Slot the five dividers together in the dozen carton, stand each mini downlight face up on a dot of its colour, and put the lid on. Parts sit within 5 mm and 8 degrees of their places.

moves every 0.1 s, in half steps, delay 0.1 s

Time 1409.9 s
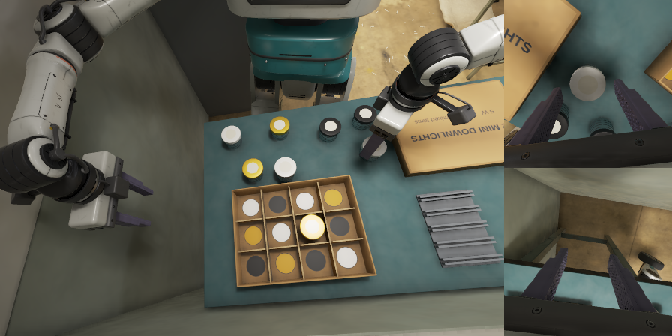C566 R416625279500600500491500600063e398566351 L555641320500600500436500423080e626550327

L516446484
L522430480
L530414475
L532406473e523484536
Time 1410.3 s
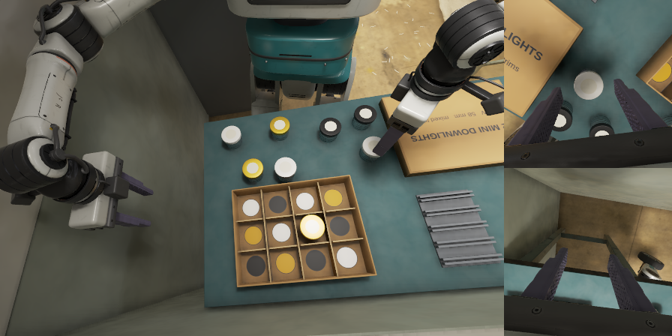C566 R416625279500600500491500600063e398566351 L559627316500600500436500423080e631549333

L530412477e514484528
L526426480e508486520
L520446484
L512464490
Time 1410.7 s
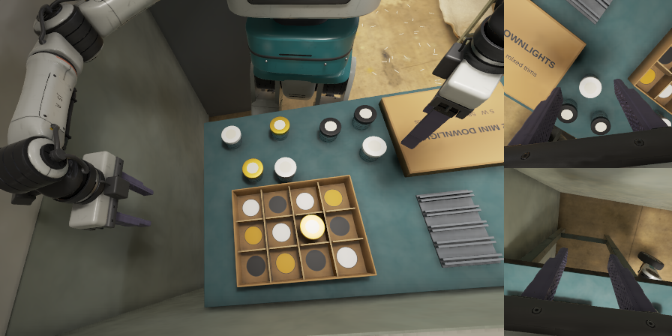C566 R416625279500600500491500600063e398566352 L565609311499600500436499423080e635547340

L506482496
L502494498
hold
hold
L494516504
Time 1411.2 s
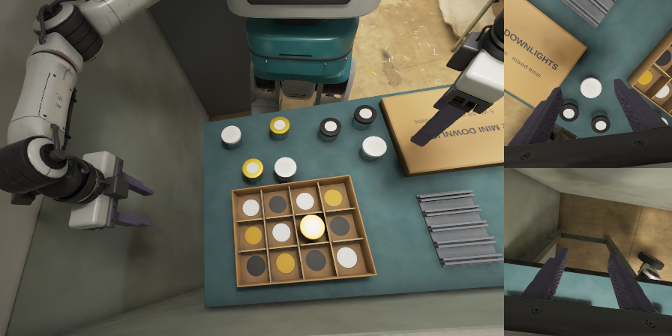C566 R416625279500600500491500600063e398566352 L566606310500600500436500423080e635546341

L486534510
L478554518
L470570525
L466584529e479504470
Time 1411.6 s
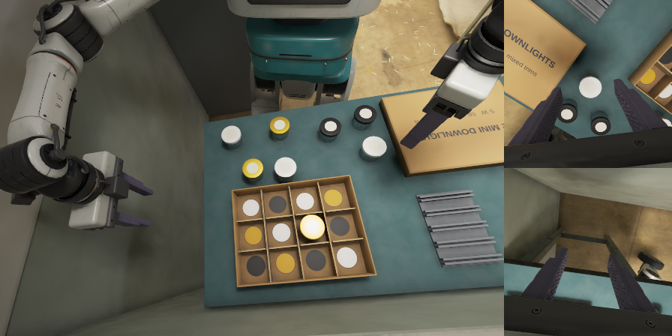C566 R416625279500600500491500600063e398566351 L564613313500600500436500423080e634546339

L464592529e471502462
L470586525
L480574518
L488556510
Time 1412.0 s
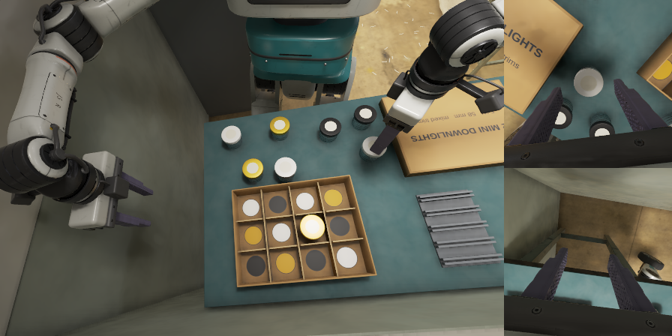C566 R416625279500600500491500600063e398566351 L557632318501600500436501423080e628548331

L494538504
L498520500
hold
hold
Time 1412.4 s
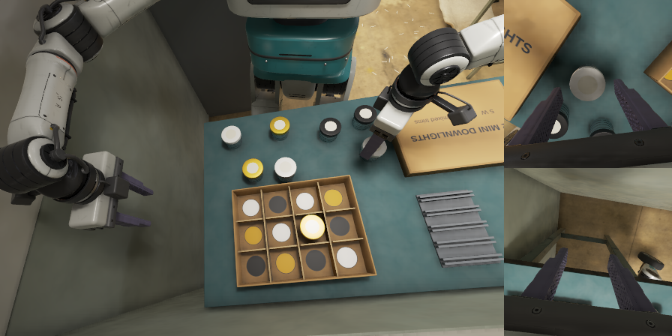C566 R416625279500600500491500600063e398566351 L555641320500600500436500423080e626551327

hold
L506484496
L512466492
L518446486
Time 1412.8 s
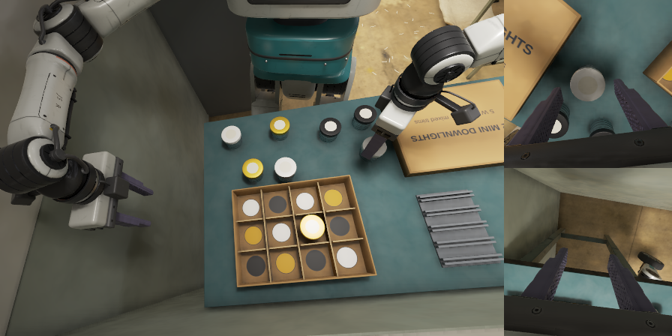C566 R416625279500600500491500600063e398566352 L556639319500600500436500423080e627550328

L524430482
L528414476
L532406473
L530412475
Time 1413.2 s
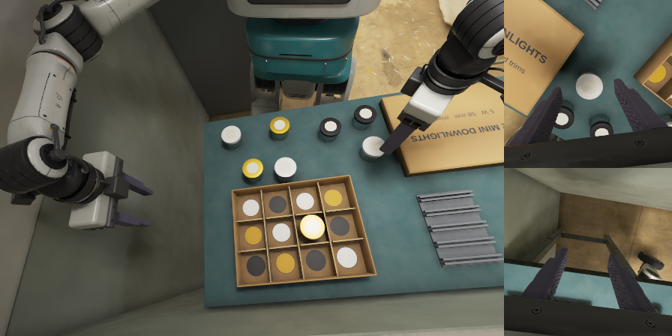C566 R416625279500600500491500600063e398566352 L561622315499600500436499423080e633549335

L524426480
L518444484
L512462488
L506482494
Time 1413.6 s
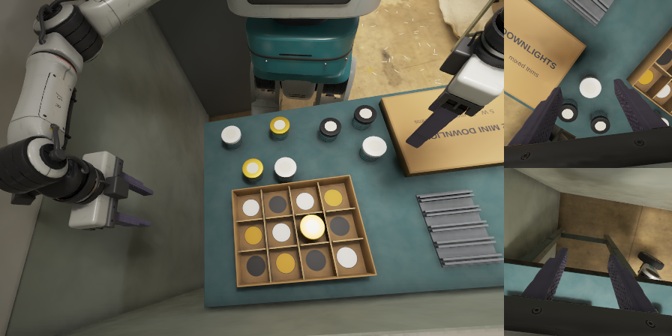C566 R416625279500600500491500600063e398566352 L566607311499600500436500423080e635547340

L502496498
hold
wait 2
L494514506e498494500
L486532512
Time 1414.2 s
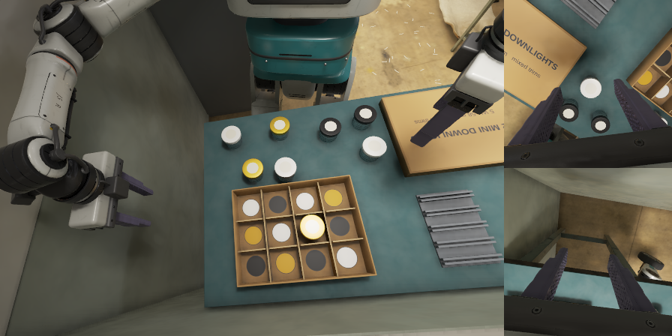C566 R416625279500600500491500600063e398566352 L566606310500600500436500423080e635547340

L478554518
L470572525
L466584529
L464590529e475506464
